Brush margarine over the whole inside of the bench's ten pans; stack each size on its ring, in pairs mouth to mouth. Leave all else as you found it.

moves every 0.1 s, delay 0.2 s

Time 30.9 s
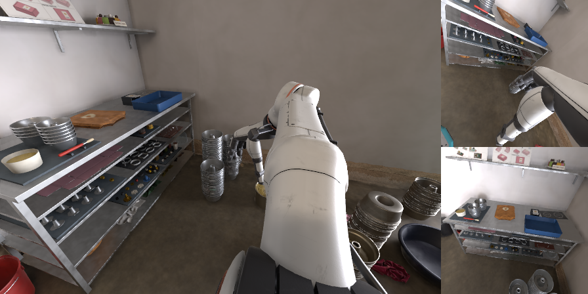C530 R523596379501600501447500585136t521485675i530648677m506649678r482650673l460647646e511540256 E467530

hold
R500499500
R500496500e500496500
R500491500e500491500
R500487500e500487500
R500484500e500484500
R500480500e500481500
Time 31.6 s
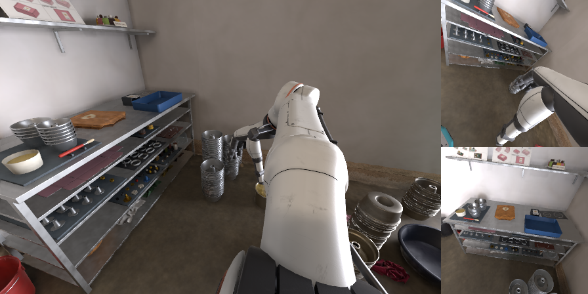C530 R523595379501600501447500585136t521485675i530648677m506649678r482650673l460647646e511540256 E467530

R500477500e500479500
R500474500e500479500
R500475499e500479500
R500478499e500479500
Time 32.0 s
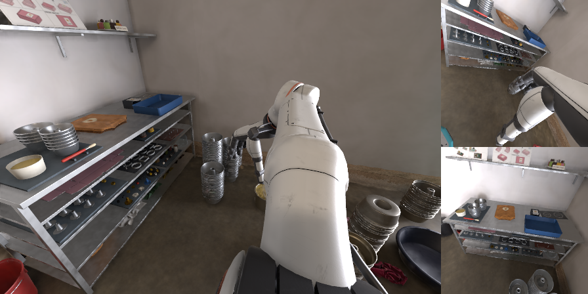C530 R523595379501600501447500585136t521485675i530648677m506649678r482650673l460647646e511540256 E467530

R500480500e500479500
R500479500e500479501
R500480500e500479500
R500479500e500479500
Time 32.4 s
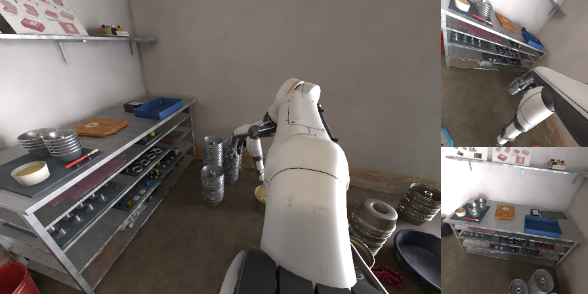C530 R523594379501600501447500585136t521485675i530648677m506649678r482650673l460647646e511540256 E467530

R500479500e500479500
R500479500e500479500
R500479500e500479500
R500480500e500480500
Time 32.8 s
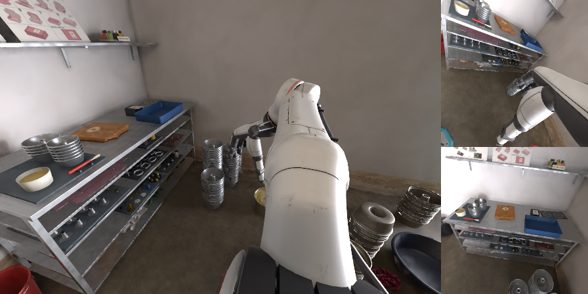C530 R523594379501600501447500585136t521485675i530648677m506649678r482650673l460647646e511540257 E467530

R500480500e500480500
R500478500e500480500
R500479499e500480500
R500480499e500479500
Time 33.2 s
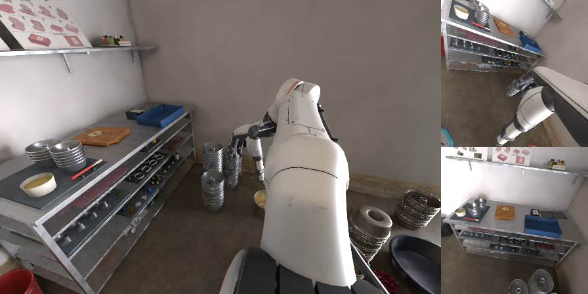C530 R523594379501600501447500585136t521485675i530648677m506649678r482650673l460647646e511540257 E467530

R500480500e500479500
R500480500e500479500
R500479500e500479500
R500478500e500479500
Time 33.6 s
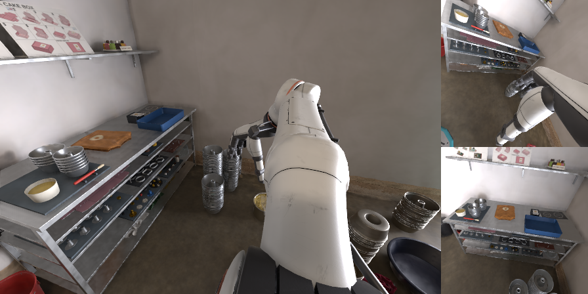C530 R523594379501600501447500585136t521485675i530648677m506649678r482650673l460647646e511539257 E467530

R500478500e500479500
R500480500e500479500
R500479500e500479500
R500479500e500479500
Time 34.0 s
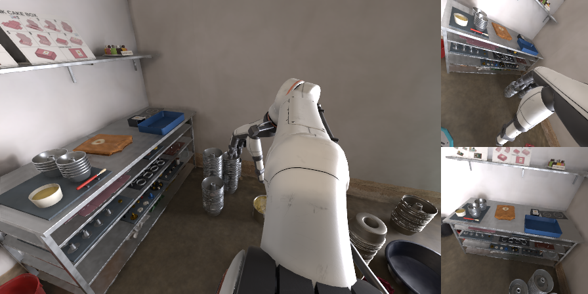C530 R523594379501600501447500585136t521485675i530648677m506649678r482650673l460647646e511540257 E467530

R500479499e500480500
R500479500e500480500
R500480500e500480500
R500481500e500480500
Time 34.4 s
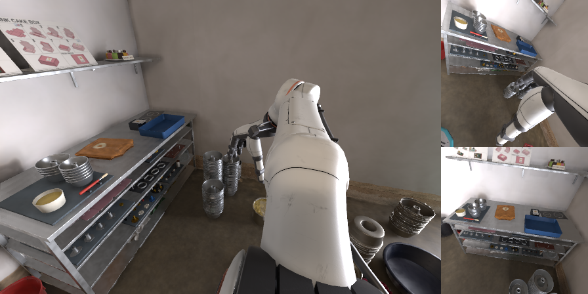C530 R523594379501600501447500585136t521485675i530648677m506649678r482650673l460647646e511540256 E467530

R500482500e500480500
R500484500e500480499
R500489500e500484499
R500494499e500491499
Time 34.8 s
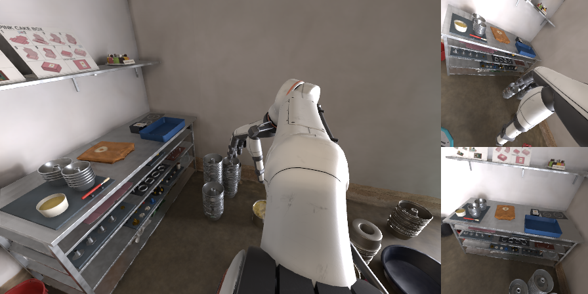C530 R523594379501600501447500585136t521485675i530648677m506649678r482650673l460647646e511540257 E467530

hold
R500498500
hold
hold
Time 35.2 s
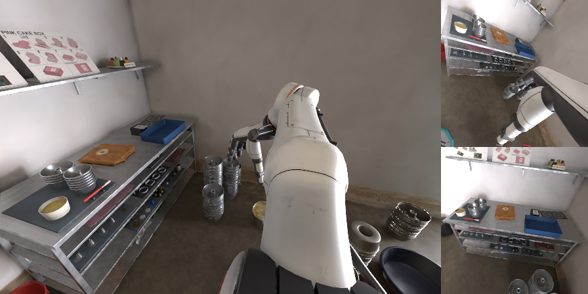C530 R523596379501600501447500585136t521485675i530648677m506649678r482650673l460647646e511540256 E467530

hold
E507503
E529510
E561520
E595532
E622541
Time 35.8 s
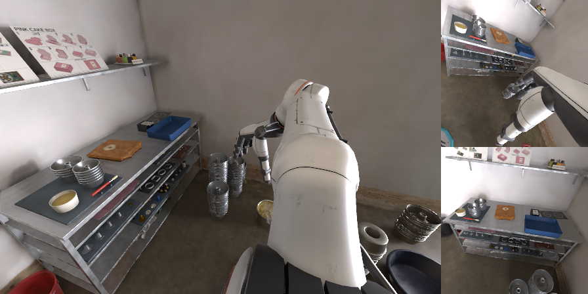C531 R528595378501600501450500586136t521485675i530648677m506649678r482650673l460647646e512540256 E469531

E637546
E638547
E626542
E601534
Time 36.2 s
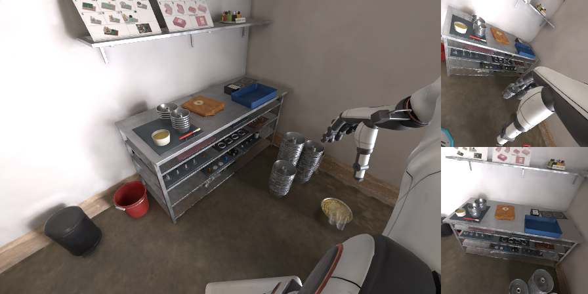C541 R602591343501600500502500600136t521485675i530648677m506649678r482650673l460647646e525536247 E501541

E566522
hold
hold
hold
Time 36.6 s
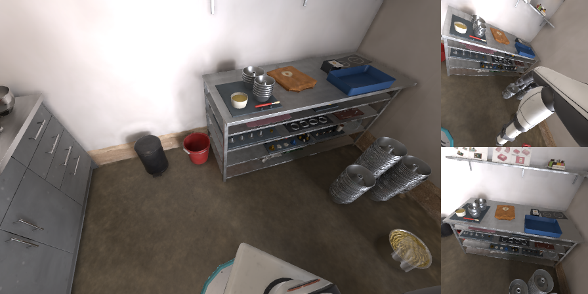C549 R638589296501600500540500592136t521485675i530648677m506649678r482650673l460647646e530533237 E523549

hold
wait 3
B502500500
B506499500
B511499500
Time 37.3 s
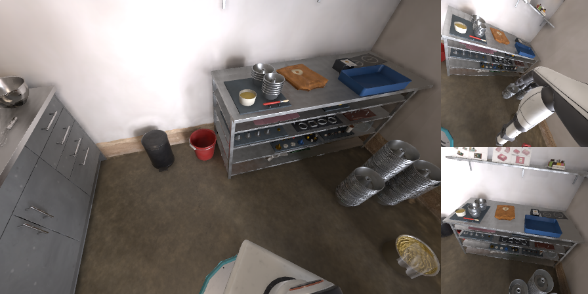C550 R641588289501600500545500589136t521485675i530648677m506649678r482650673l460647646e530533236 E526550

B516499500
B521498499
B526497499
B532497499
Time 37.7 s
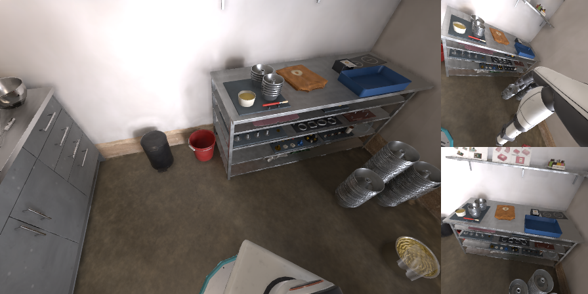C550 R641588289501600500545499589136t521484675i530648677m506649678r482650673l460647646e531533237 E526550

B536497500
B540496500
B544495499
B549495499
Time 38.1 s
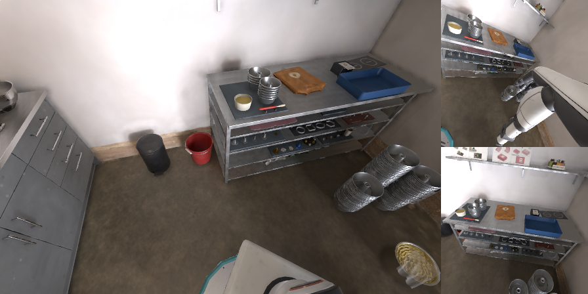C550 R641588289501600500545499589136t521484675i530648677m506649678r482650673l460647646e530533236 E526550

B553495499
B557495499
B560495498
B562494499
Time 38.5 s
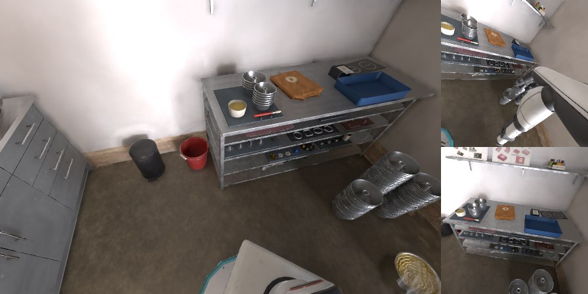C550 R641588289501600500545499589136t521484675i530648677m506649678r482650673l460647646e532533239 E526550

B564494499
B568493499
B570493498
B571493498
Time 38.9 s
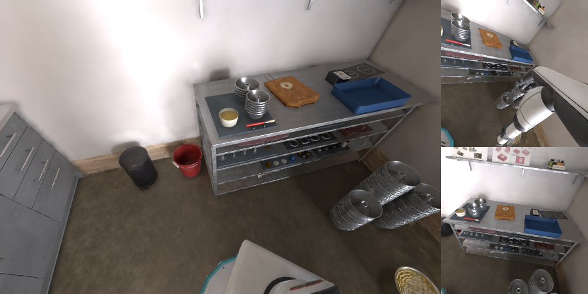C550 R641588289501600500545500589136t521484675i530648677m506649678r482650673l460647646e530533236 E526550

B573493499
B574493499
B575493498
B575493498
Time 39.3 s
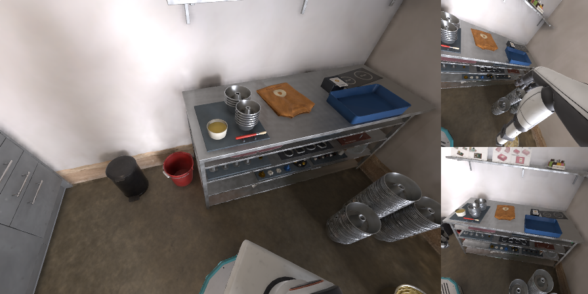C550 R641588289501600500545500589136t521484675i530648677m506649678r482650673l460647646e532533240 E526550

B574493499
B574493499
B572493499
B572493498
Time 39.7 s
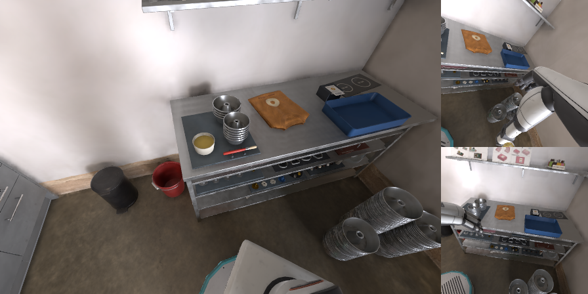C550 R641588289501600500545500589136t521484675i530648677m506649678r482650673l460647646e533533240 E526550

B570493498
B568493499
B566494499
B563494499
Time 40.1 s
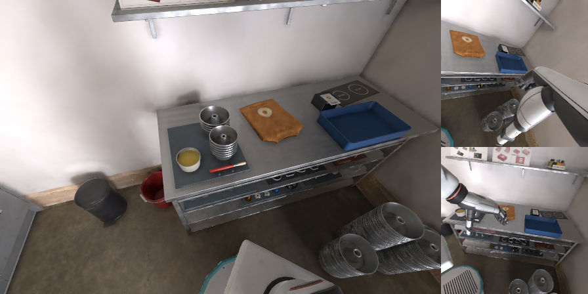C550 R641588289501600500545500589136t521484675i530648677m506649678r482650673l460647646e532533239 E526550

B559495499
B557495499
B553495499
B549495499
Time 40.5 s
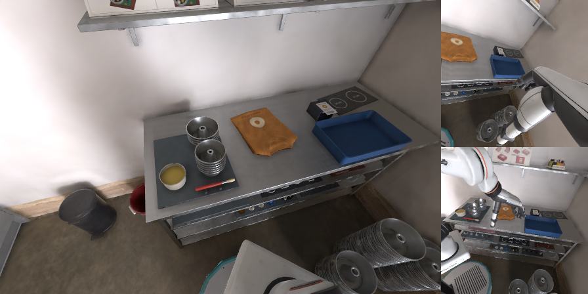C550 R641588289501600500545500589136t521484675i530648677m506649678r482650673l460647646e530533236 E526550

B545495499
B541496499
B537497499
B531497499
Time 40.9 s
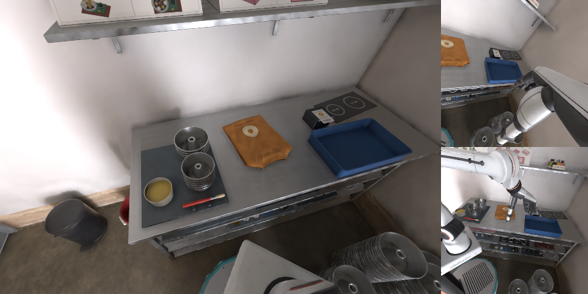C550 R641588289501600500545500589136t521484675i530648677m506649678r482650673l460647646e530533236 E526550

B526497500
B521498500
B516499500
B512499499
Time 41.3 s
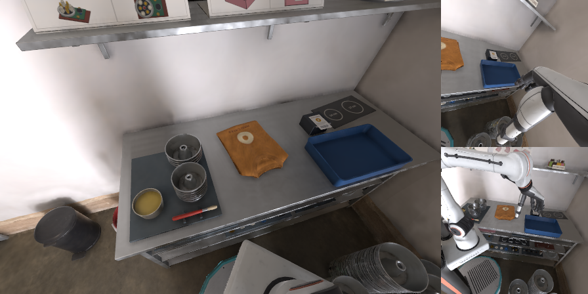C550 R641588289501600500545500589136t521484675i530648677m506649678r482650673l460647646e530533236 E526550

B507499500
hold
hold
B501500499
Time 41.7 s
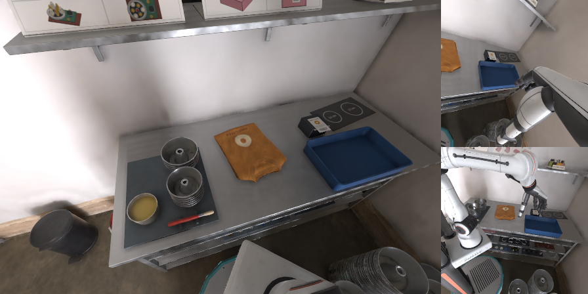C550 R641588289501600500545500589136t521484675i530648677m506649678r482650673l460647646e530533236 E526550

B503500499
B504500500
B505499500
B506499500
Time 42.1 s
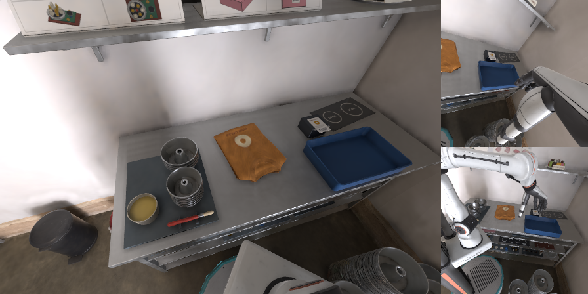C550 R641588289501600500545500589136t521484675i530648677m506649678r482650673l460647646e530533236 E526550

B507499500
B508500500
B508499500
B509499500
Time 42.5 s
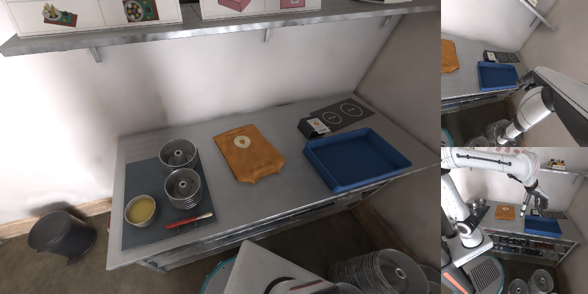C550 R641588289501600500545500589136t521484675i530648677m506649678r482650673l460647646e530533236 E526550

B509499500
B510499500
B510499500
B510499500
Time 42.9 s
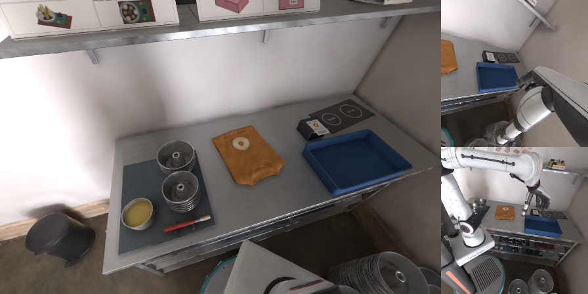C550 R641588289501600500545500589136t521484675i530648677m506649678r482650673l460647646e531533237 E526550

B511499499
B511499499
B511499500
B510499500
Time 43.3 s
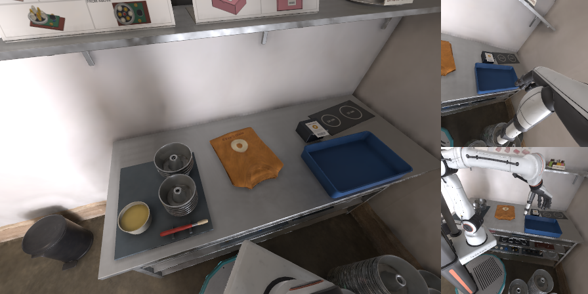C550 R641588289501600500545500589136t521484675i530648677m506649678r482650673l460647646e531533237 E526550

B510499500
B510499500
B510499500
B509499500
